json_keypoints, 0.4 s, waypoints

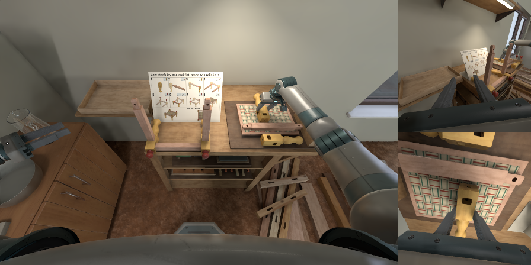R 804 -385 93, 35 1 -94, -1 100 1, 50. L 518 560 273, 75 -61 -24, -59 -79 16, 54. Base. Head 0 54. Camera 129 2 794, 58 0 -81, 0 -100 0
{"right": {"points": [762.1, -385.5, 205.1, 803.8, -419.5, 92.3, 803.4, -349.7, 92.7]}, "left": {"points": [427.4, 633.6, 301.6, 496.0, 531.1, 278.6, 539.6, 589.2, 267.2]}, "base": [0.0, 0.0, 0.000], "head": [0.001, 0.949]}

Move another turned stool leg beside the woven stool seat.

{"right": {"points": [761.7, -386.3, 204.1, 803.5, -429.4, 91.3, 803.0, -341.6, 91.7]}, "left": {"points": [427.1, 633.7, 301.8, 495.8, 531.1, 278.8, 539.3, 589.3, 267.4]}, "base": [0.1, 0.0, 0.000]}
